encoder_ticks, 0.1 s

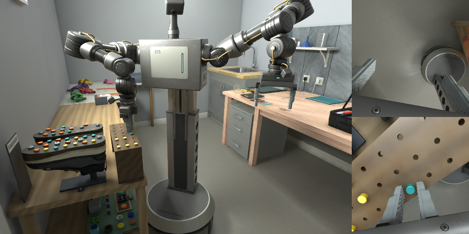R joints 102 12 -113 116 -66 1 -92, 430 -92 174, 0 0 -100, -97 -25 0, 22. L joints -12 122 5 120 -66 23 130, 366 516 328, 0 0 -100, 0 -100 0, 110. Torso joints 803. Base. Camera 1236 421 569, -89 -31 -34, -33 95 -1
3204,2180,761,3371,1291,2060,1002,22,1915,3439,2107,3413,1294,2309,3524,110,803,0,0,2048

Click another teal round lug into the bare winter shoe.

3199,2179,759,3367,1293,2055,1000,0,1915,3439,2107,3413,1294,2309,3524,110,803,0,0,2048
